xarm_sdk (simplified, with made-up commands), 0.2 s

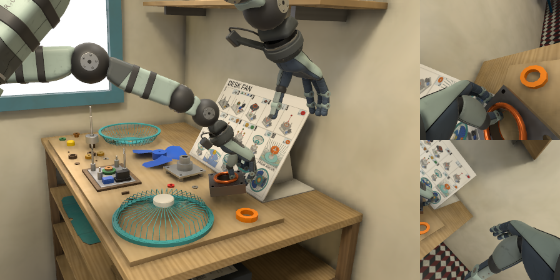R 621 -263 311, 0 0 -100, 100 0 0, 81, tips 13 -10 103, 18 89 104, 3 90 105, -11 90 102. L 695 -14 65, 0 0 -100, -87 50 0, 16, tips 13 -24 105, 17 -52 105, 7 -52 104, -9 -36 47. Base. Camera 122 -782 469, 50 81 -30, 86 -52 4
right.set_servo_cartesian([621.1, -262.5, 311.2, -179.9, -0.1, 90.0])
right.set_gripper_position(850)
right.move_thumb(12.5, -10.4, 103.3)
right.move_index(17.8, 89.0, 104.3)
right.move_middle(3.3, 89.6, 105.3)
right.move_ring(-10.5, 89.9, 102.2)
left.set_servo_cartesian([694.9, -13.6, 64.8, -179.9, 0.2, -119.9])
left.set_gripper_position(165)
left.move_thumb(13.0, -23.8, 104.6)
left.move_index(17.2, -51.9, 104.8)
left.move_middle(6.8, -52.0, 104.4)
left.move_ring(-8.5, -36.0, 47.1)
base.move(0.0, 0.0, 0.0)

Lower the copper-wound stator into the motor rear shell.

right.set_servo_cartesian([620.7, -262.3, 311.4, -179.9, -0.1, 90.0])
left.set_servo_cartesian([692.7, -12.0, 68.6, -180.3, 0.2, -119.9])
left.set_gripper_position(1)
left.move_thumb(17.4, -60.7, 85.3)
left.move_index(17.2, -32.9, 96.4)
left.move_middle(4.8, -37.1, 97.9)
left.move_ring(-8.5, -36.0, 47.0)
base.move(-0.1, -0.1, 0.0)
